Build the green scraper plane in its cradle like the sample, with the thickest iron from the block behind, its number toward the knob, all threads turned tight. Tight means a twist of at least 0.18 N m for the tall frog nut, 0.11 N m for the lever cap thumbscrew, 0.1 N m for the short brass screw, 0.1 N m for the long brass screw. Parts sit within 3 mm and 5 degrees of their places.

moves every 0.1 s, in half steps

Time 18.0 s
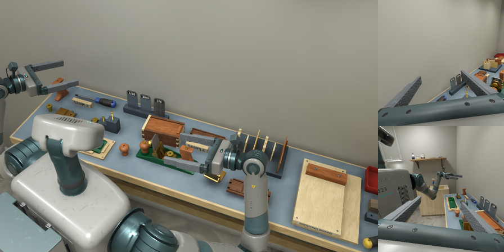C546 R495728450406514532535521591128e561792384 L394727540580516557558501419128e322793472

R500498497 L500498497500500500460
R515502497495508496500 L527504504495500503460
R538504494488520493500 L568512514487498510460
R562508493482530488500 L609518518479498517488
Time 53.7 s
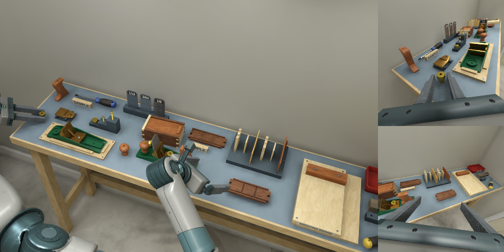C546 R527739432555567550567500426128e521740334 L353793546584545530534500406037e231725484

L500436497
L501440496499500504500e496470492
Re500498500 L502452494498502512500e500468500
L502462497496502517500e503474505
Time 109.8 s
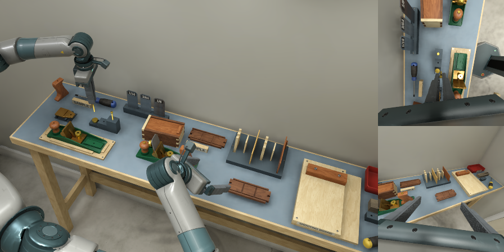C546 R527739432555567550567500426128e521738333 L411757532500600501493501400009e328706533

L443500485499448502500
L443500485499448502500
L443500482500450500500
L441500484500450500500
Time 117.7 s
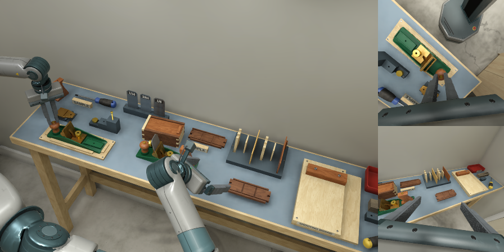C546 R527739432555567550567500426128e521738333 L371777522500600500414500450019e287717528

L498498499500354500500
L498498499500354500500e500492500
L498498499500352500500
L498498499501352498500
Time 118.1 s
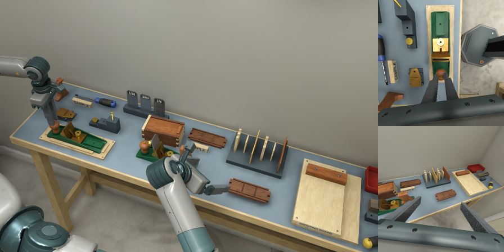C546 R527739432555567550567500426128e521738333 L371777522500600500489500401019e287715528

L498498499500352500500
L498498499500352500500e500494500
L498498499500352500500
L498498499500352500500
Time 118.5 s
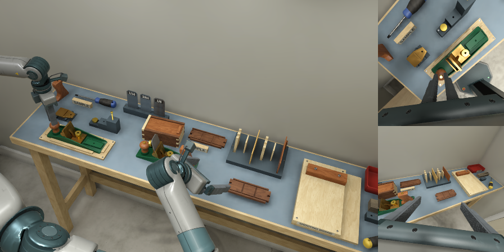C546 R527739432555567550567500426128e521738333 L371777522500600500566500425019e287715528

L498498499500354500500
L498500499500354500500
L498500499500352500500e504494501
L498500499500352500500
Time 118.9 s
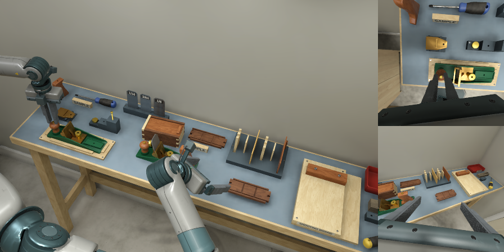C546 R527739432555567550567500426128e521739333 L371777522500600500600500498019e287715528

L500498497500352500500
L500498497500368500481
L498498499500446500500
L498498499500534500500e504498501
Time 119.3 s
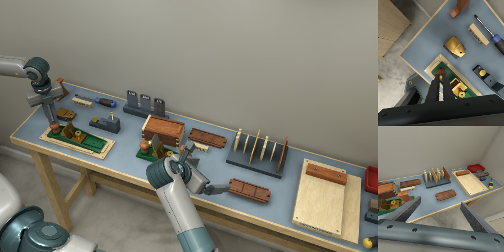C546 R527739432555567550567500426128e521738333 L371777522500600500585500553010e287714528

L498500499500604500500
L498500499500634500500
L498500499500644500500
L498500499500646500500e502502501
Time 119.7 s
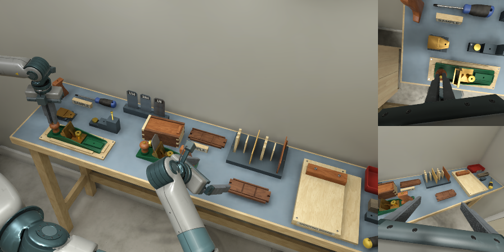C546 R527739432555567550567500426128e521738333 L371777522500600500599500484009e287715528

L498500499500646500500
L498500499501648498500
L498500499501648498500
L498500499500648500500e502506501
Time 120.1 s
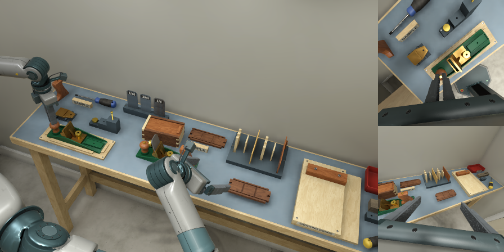C546 R527739432555567550567500426128e521738333 L371777522500600500554500416009e287715528

L498500499500646500500
L498500499500646500500
L498500499500648500500e504502501
L498500499500648500500
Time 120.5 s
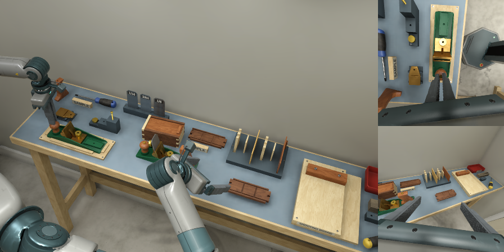C546 R527739432555567550567500426128e521738333 L371777522500600500485500401009e287716528

L498500499500648500500
L498500499500648500500e502504501
L498500499500648500500
L498500499500648500500
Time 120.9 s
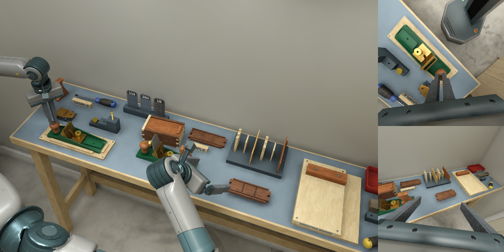C546 R527739432555567550567500426128e521738333 L371777522500600500412500453009e287716528

L498500499500646500500e502504501
L498500499500646500500
L498500499500646500500
L498500499500648500500e504502501
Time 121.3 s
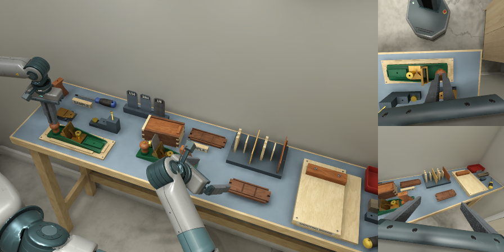C546 R527739432555567550567500426128e521738333 L371777522500600500406500533009e287717528

L498500499500648500500
L498500499501640498500
L498500499501602498500
hold
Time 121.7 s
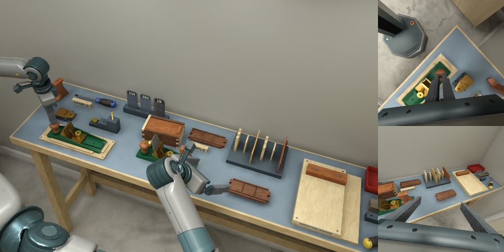C546 R527739432555567550567500426128e521738333 L371777522500600500450500587009e287718528

L498500499500522500500
hold
hold
hold
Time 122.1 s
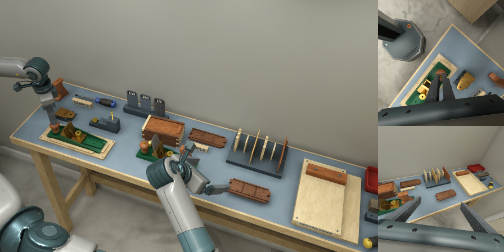C546 R527739432555567550567500426128e521738333 L371777522500600500455500589009e287718528

L498500499500454500510
L498498499500408500500e500492500
L498498499500372500500
L498496499500358500500
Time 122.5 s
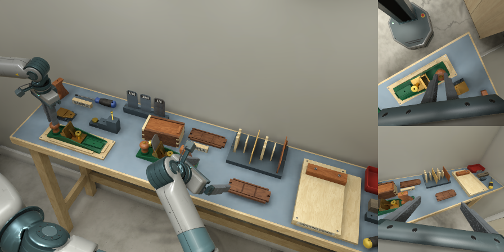C546 R527739432555567550567500426128e521739333 L371777522500600500418500558019e287717528

L498498499500354500500
L498498499500352500500
L498498499500352500500e502496501
L498498499500352500500
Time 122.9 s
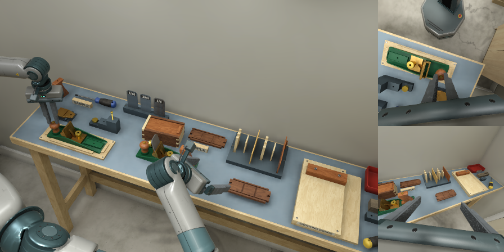C546 R527739432555567550567500426128e521739333 L371777522500600500402500479019e287717528

L498498499500354500500
L497500498500354500500e500496500
L498498499501352498500
L498498499501352498500
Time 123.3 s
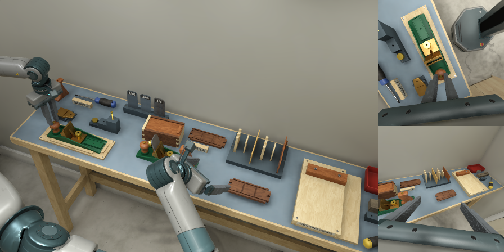C546 R527739432555567550567500426128e521738333 L371777522500600500450500414019e287716528

L498498499501352498500e503494500
L498498499498352499500
L498498499498352499500
L498498499500354500500
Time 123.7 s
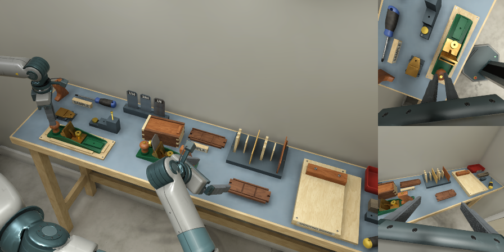C546 R527739432555567550567500426128e521738333 L371777522500600500530500405019e286715528

L498498499500354500500e504496501
L498500499500354500500
L498498499500352500500
L498500499500352500500e500494500
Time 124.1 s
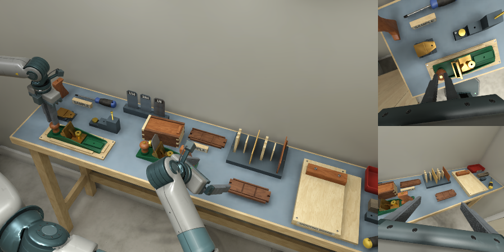C546 R527739432555567550567500426128e521738333 L371777522500600500590500457019e286715528

L498498499500352500500
L500498497500352500500
L500498497500352500500
L498498499500368500481e504494501
